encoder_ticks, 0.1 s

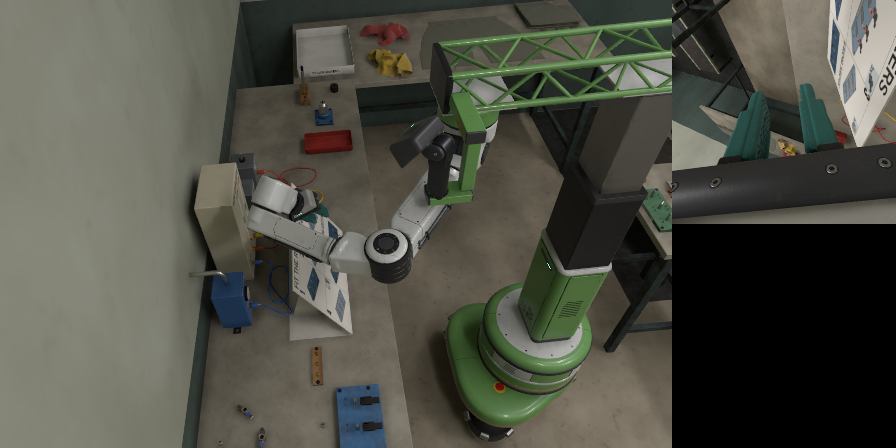R joints -57 84 93 95 -119 -96 46, 709 -7 1203, -47 -36 -80, 87 -1 -50, 30. Torso joints 605. Base. Camera 682 986 2252, -1 -67 -74, -99 9 -6
1399,3003,3107,3125,692,952,2571,30,605,0,0,2048

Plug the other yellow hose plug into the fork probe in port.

done
